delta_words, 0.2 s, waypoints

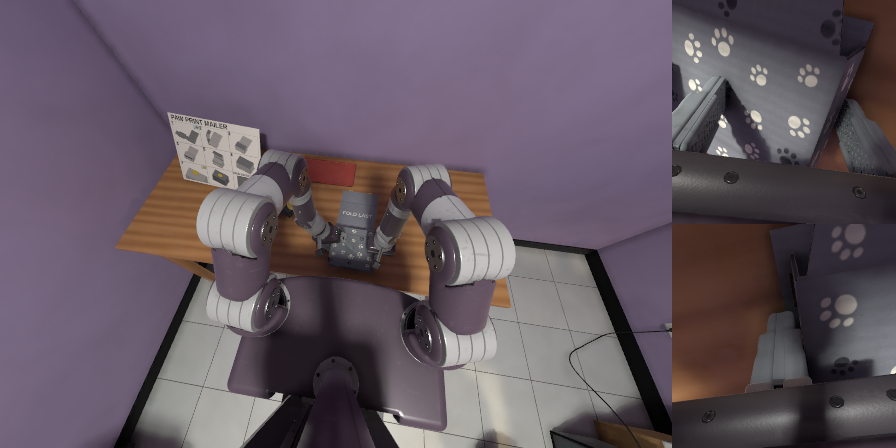R 163 854 317, -2 100 0, -98 -2 17, 0. L 14 823 344, 49 87 -10, -85 50 15, 94. Base. Camera 1595, 0 88 48, 100 0 0

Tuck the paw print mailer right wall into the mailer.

R right 30 down 1 near 6 tipaway 0 L right 31 down 3 near 6 tipaway 0 close 1 B500500500
